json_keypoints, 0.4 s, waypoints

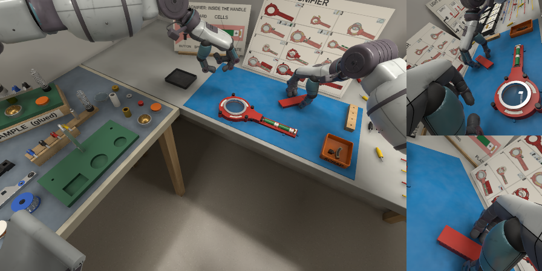R 842 -35 20, 1 0 -100, 71 70 0, 46, tips 21 25 153, 30 91 155, 6 91 155. L 738 247 111, 8 -9 -99, -52 85 -12, 8, tips 24 -38 133, 26 -78 135, 8 -54 93. Base. Camera 207 34 501, 53 27 -80, 46 -89 0
{"right": {"points": [841.4, -34.1, 140.5, 818.6, -57.6, 20.4, 865.4, -11.6, 20.5], "thumb": [21.1, 24.9, 153.3], "index": [29.6, 90.7, 154.7], "middle": [5.7, 91.1, 154.5]}, "left": {"points": [727.4, 257.8, 229.9, 730.4, 259.0, 109.2, 744.7, 235.4, 112.5], "thumb": [24.3, -38.2, 132.7], "index": [26.1, -78.4, 135.3], "middle": [8.4, -54.4, 92.7]}, "base": [0.0, 0.0, 0.000]}

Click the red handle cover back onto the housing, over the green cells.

{"right": {"points": [841.6, -33.9, 137.7, 823.2, -53.1, 17.8, 860.4, -16.6, 17.6], "thumb": [21.2, 32.6, 153.4], "index": [29.5, 84.0, 155.0], "middle": [5.7, 83.1, 154.5]}, "left": {"points": [727.8, 257.8, 229.7, 730.9, 258.8, 108.9, 745.0, 235.6, 112.2], "thumb": [24.4, -38.3, 132.7], "index": [25.9, -78.6, 135.2], "middle": [8.9, -54.4, 92.1]}}
